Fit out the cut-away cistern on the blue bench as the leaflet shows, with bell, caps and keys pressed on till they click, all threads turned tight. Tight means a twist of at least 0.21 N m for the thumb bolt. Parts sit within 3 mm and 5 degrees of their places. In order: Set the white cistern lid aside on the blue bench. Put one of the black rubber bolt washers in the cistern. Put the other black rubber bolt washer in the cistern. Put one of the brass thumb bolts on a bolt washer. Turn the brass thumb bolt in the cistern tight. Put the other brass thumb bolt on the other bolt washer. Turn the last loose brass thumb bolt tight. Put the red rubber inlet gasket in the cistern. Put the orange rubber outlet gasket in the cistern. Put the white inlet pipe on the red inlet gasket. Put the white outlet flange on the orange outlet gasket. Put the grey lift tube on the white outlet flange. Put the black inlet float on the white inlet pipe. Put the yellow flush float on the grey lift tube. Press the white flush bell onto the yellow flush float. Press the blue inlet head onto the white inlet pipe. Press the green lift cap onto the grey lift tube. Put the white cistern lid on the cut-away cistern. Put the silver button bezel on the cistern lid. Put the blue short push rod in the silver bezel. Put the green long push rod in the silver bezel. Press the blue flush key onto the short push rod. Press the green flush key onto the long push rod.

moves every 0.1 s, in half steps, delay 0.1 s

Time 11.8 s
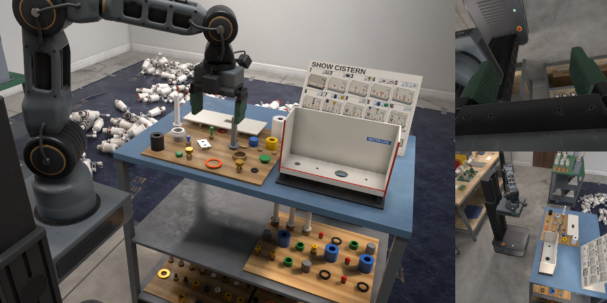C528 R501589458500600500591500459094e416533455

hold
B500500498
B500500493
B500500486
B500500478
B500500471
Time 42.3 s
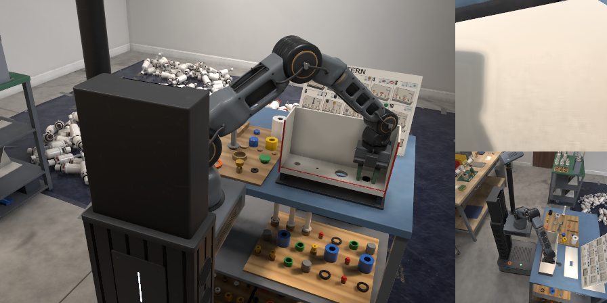C528 R614660509500600500593500464034e546563488

hold
R500478500
R492456500500502500500
R463444499500510500500
R428446496500518500500
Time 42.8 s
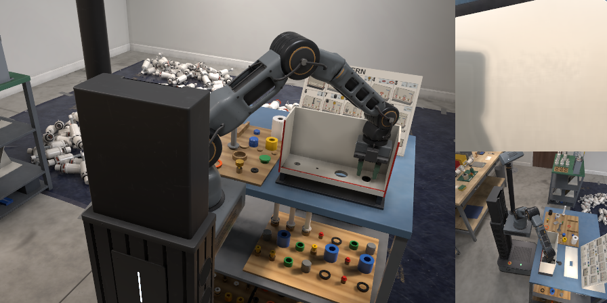C528 R612654509500600500593500462034e544561487

R410444494500522500500
R402444494500522500500
R404446495502522501500
R404448495501522502500
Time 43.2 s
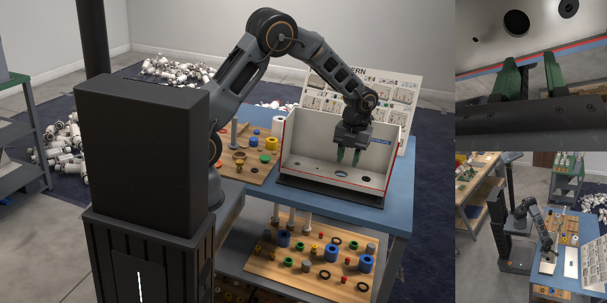C528 R594643508501600500586499449034e529547484

R404448495499524502500
R402448494499524502500
R402446494499522502500
R402446494499522502500
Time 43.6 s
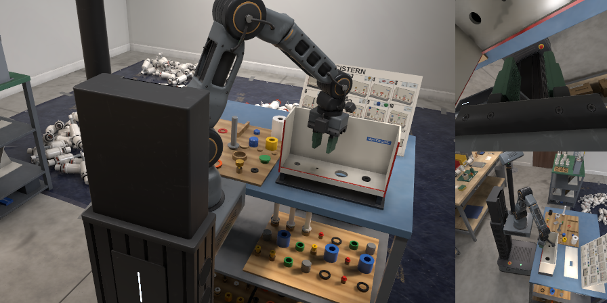C528 R574632506500600500576500435034e510537479

R401446496499524502500
R402448500500524500508
R406454514500524500500
R407460531499526502500
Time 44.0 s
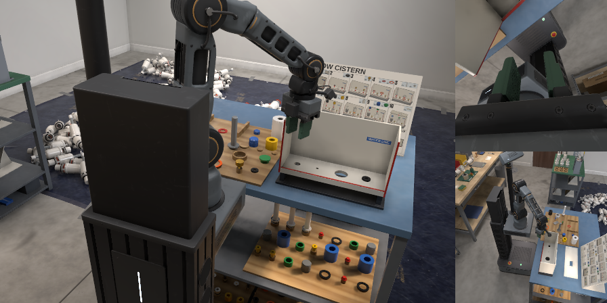C528 R554621506501600500564499424034e489533471

R415470554501528502500
R429480573501530502500
R441498587499530502500
R450516592499528502500
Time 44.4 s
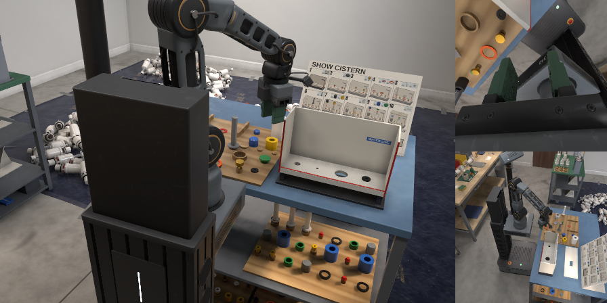C528 R537615518501600500547500412042e479533463

R459544582502522501500
R469572564502516501500
R482594539
R492604519
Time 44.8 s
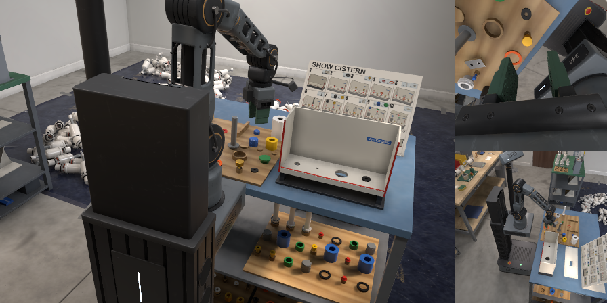C528 R529626533501600500534500406042e487533471

R498610506
R499612502
R500608500
R500602500
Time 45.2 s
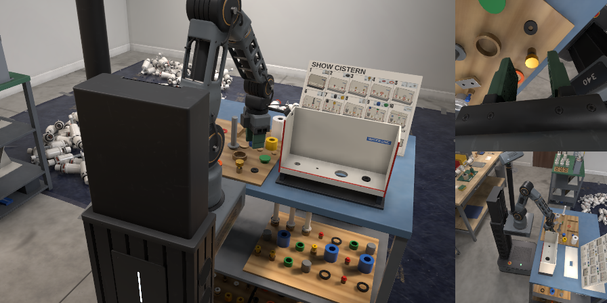C528 R529649534500600500534500406042e496535485

R500584500
R500560500
R500530500
hold
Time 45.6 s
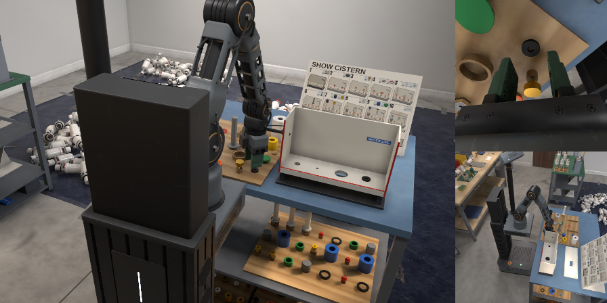C528 R529664534500600500534500406042e505540498

R500500500
hold
R500502500
R500512500499500502500
R500524500
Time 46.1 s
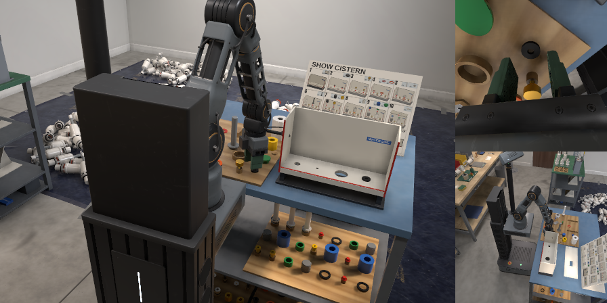C528 R529665534501600500534500406042e505541499

R500530500
R500528500
R499518498
hold
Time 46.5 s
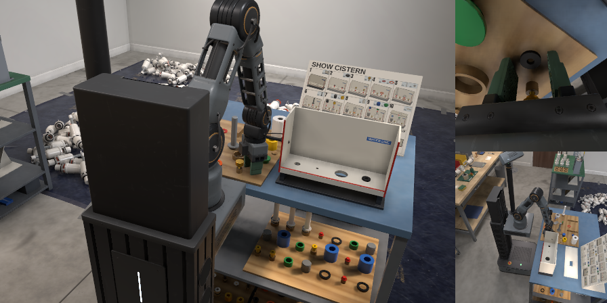C528 R529671534500600500534500406042e508544503

R500500500
R500498500500500500472
R500500500
R500500500
hold
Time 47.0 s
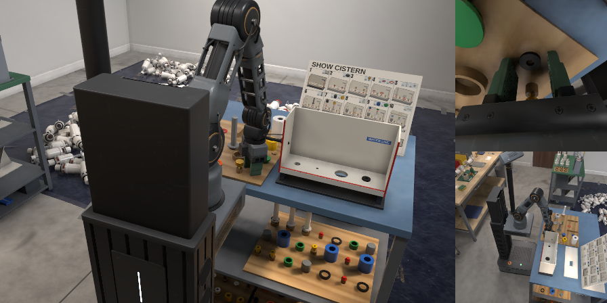C528 R529671534500600500534500406042e509544504

hold
hold
hold
hold
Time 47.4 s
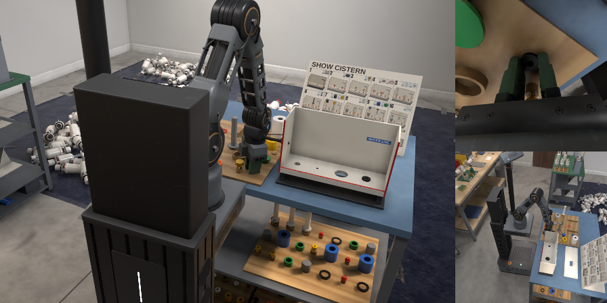C528 R529671534500600500534500406021e509544504

hold
R500500500500500500492
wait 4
R500500500500500500504
hold
hold
R500478500
R500450500
R500420500
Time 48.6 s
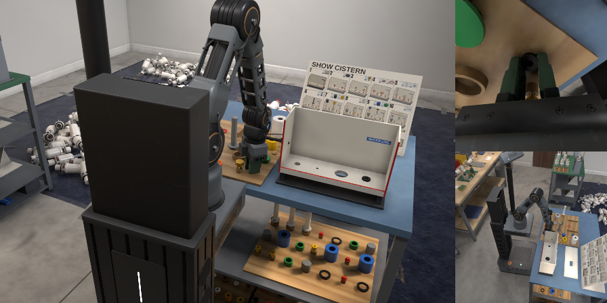C528 R529670534500600500534500406020e508543502

R500402500
R501390498
R501390496
R506392485
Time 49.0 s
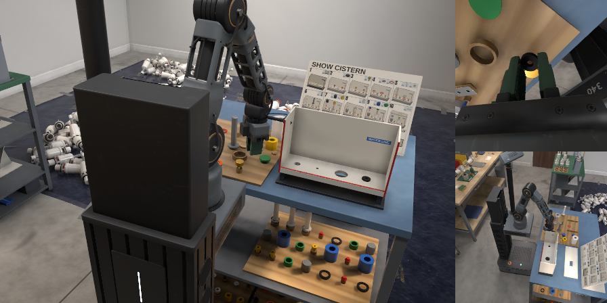C528 R529650534500600500534500406020e498536487

R513400470499498502500
R523422444499486502500
R531450424498472499500
R538478407498466499500
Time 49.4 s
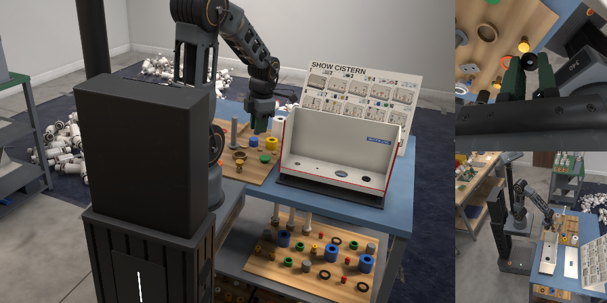C528 R531630528499600501538501407020e488533472

R544494400498466499500
R559500407498464499500
R574502418498464499500
R591506439498464499500
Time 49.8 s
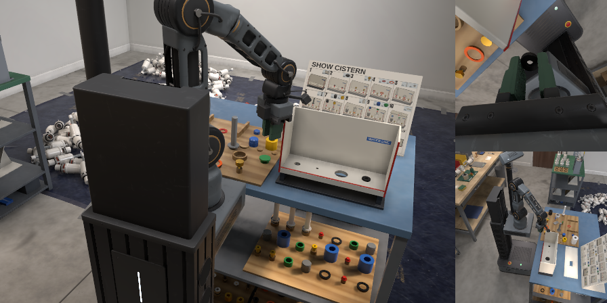C528 R541627509499600501559501419020e481533466

R598514466498464499500
R595534503499464498500
R585552538499468498500
R572564561501470498500
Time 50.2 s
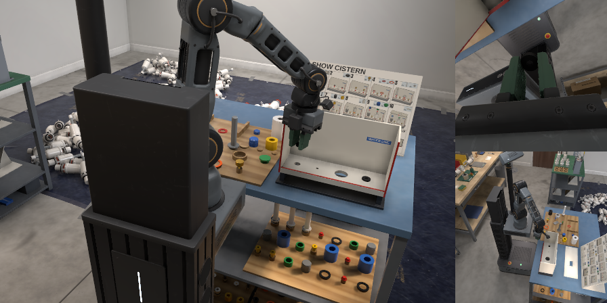C528 R559630501499600500578501437020e494533473

R563570569501472498500
R558570571501472498500
R555568568500474500500
R540562549502482501500
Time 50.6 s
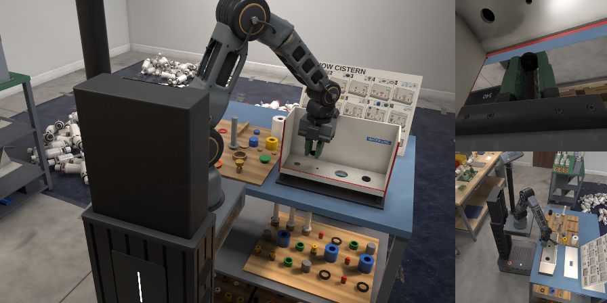C528 R573643514500600499589500454020e514539484

R520552525502490499500
R508530509
R503512503
hold
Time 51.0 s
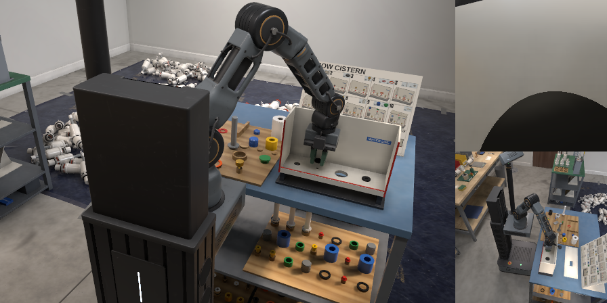C528 R578653521500600500593500462020e524546490

hold
R499512502
R499522502
R501524502
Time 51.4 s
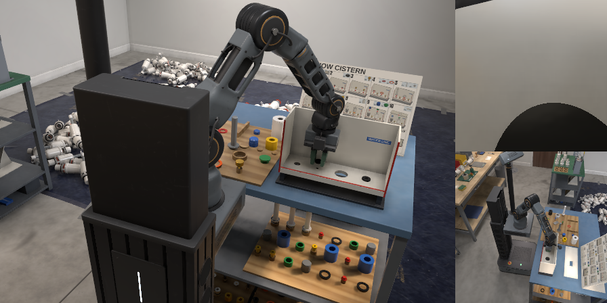C528 R578654521500600500593500462020e524546491

R501520502
R500516500
R500512500500500500514
R500508500
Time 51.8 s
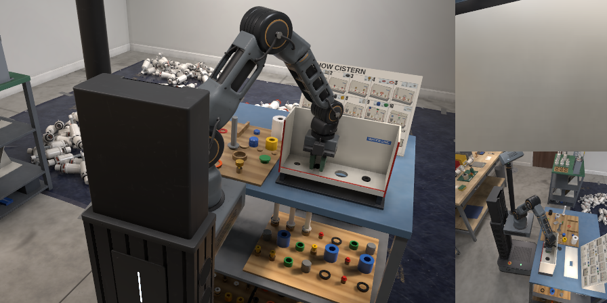C528 R578659522500600500593500462020e527548492

hold
hold
hold
hold
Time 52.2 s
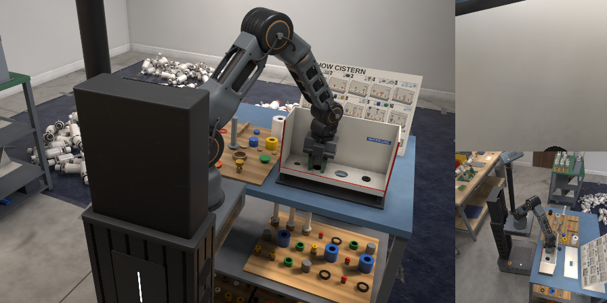C528 R578660522500600500593500462033e527548493

hold
hold
R500478500
R500454500
R500422500
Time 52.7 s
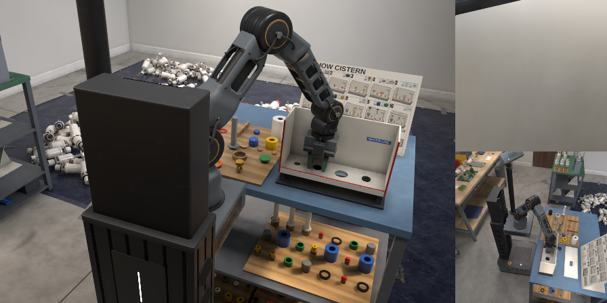C528 R578657522500600500593500462034e526548492

R501404498
R499392498
R490396491
R473410471500506500500
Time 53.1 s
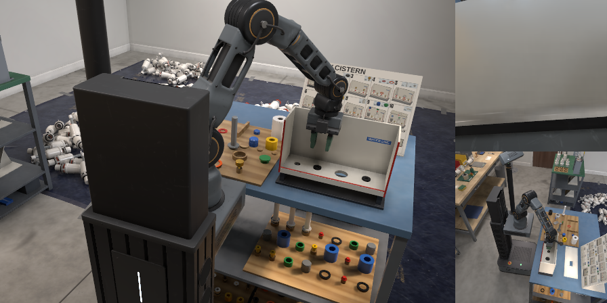C528 R578637521500600500593500462034e517541487

R453432448498510499500
R434462435498514501500
R419486434499516502500
R406500458499518502500
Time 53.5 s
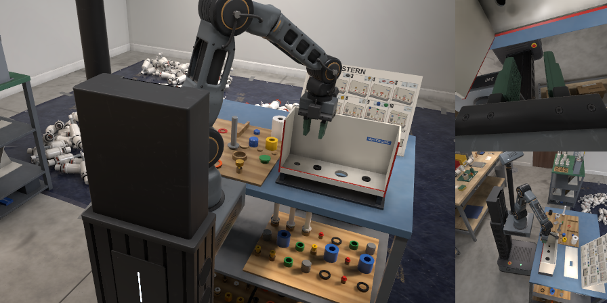C528 R568625511500600500589500455034e503535478

R397502488500518500510
R396506519500518500500
R397512536499516502500
R402522544499516502500
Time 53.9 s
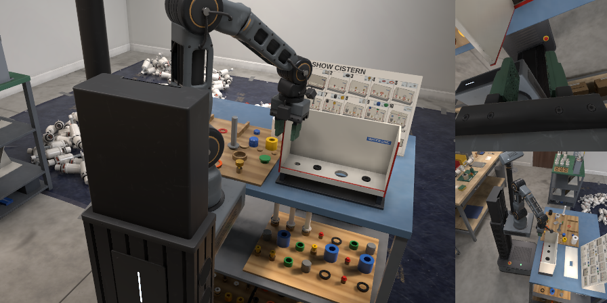C528 R547625510501600500583500444043e486533470

R405530547499516502500
R406536549500514500500
R408538552500514500500
R408538552501514502500
